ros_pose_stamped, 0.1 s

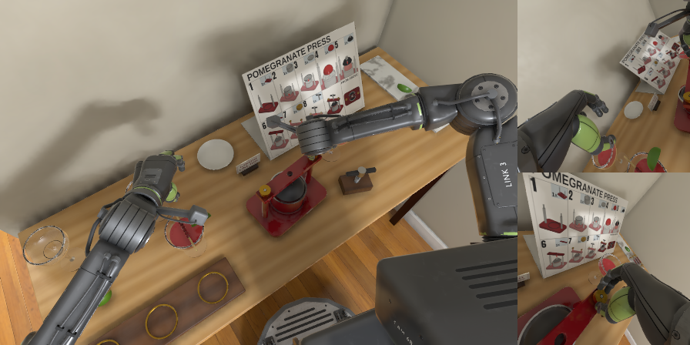R 507 -94 192, 0 1 -100, 69 -73 -1, 20, tips 12 29 124, 24 64 125, 5 65 125, -10 43 56, -22 42 51. L 471 263 306, 30 -10 -95, -89 32 -31, 44, tips 15 -18 124, 24 -77 125, 7 -76 125, -10 -41 66, -21 -40 59. Base. Camera 96 190 915, 48 -15 -87, -33 -94 -2
right_pose: {position: {x: 0.5068, y: -0.0940, z: 0.1921}, orientation: {x: -0.929, y: -0.370, z: -0.001, w: 0.007}}
right_gripper: {position: 0.0205}
right_thumb: {thumb_x: 0.0122, thumb_y: 0.0292, thumb_z: 0.1238}
right_index: {index_x: 0.0239, index_y: 0.0643, index_z: 0.1247}
right_middle: {middle_x: 0.0054, middle_y: 0.0650, middle_z: 0.1248}
right_ring: {ring_x: -0.0100, ring_y: 0.0432, ring_z: 0.0557}
right_little: {little_x: -0.0219, little_y: 0.0420, little_z: 0.0507}
left_pose: {position: {x: 0.4711, y: 0.2627, z: 0.3064}, orientation: {x: -0.570, y: 0.806, z: -0.130, w: 0.092}}
left_gripper: {position: 0.0438}
left_thumb: {thumb_x: 0.0150, thumb_y: -0.0177, thumb_z: 0.1242}
left_index: {index_x: 0.0241, index_y: -0.0765, index_z: 0.1251}
left_middle: {middle_x: 0.0067, middle_y: -0.0765, middle_z: 0.1249}
left_ring: {ring_x: -0.0099, ring_y: -0.0405, ring_z: 0.0660}
left_little: {little_x: -0.0211, little_y: -0.0395, little_z: 0.0595}
base: {forward: 0.0000, left: 0.0000, turn_left: 0.000}

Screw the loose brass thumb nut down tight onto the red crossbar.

right_pose: {position: {x: 0.5064, y: -0.0963, z: 0.1933}, orientation: {x: -0.972, y: -0.236, z: 0.005, w: 0.008}}
right_gripper: {position: 0.0050}
right_thumb: {thumb_x: 0.0182, thumb_y: 0.0637, thumb_z: 0.1088}
right_index: {index_x: 0.0210, index_y: 0.0483, index_z: 0.1187}
right_middle: {middle_x: 0.0054, middle_y: 0.0485, middle_z: 0.1178}
right_ring: {ring_x: -0.0104, ring_y: 0.0427, ring_z: 0.0557}
right_little: {little_x: -0.0212, little_y: 0.0412, little_z: 0.0513}
left_pose: {position: {x: 0.4708, y: 0.2621, z: 0.3068}, orientation: {x: -0.570, y: 0.806, z: -0.129, w: 0.093}}
left_thumb: {thumb_x: 0.0151, thumb_y: -0.0177, thumb_z: 0.1243}
left_index: {index_x: 0.0241, index_y: -0.0766, index_z: 0.1251}
left_ring: {ring_x: -0.0099, ring_y: -0.0404, ring_z: 0.0656}
left_little: {little_x: -0.0208, little_y: -0.0396, little_z: 0.0595}
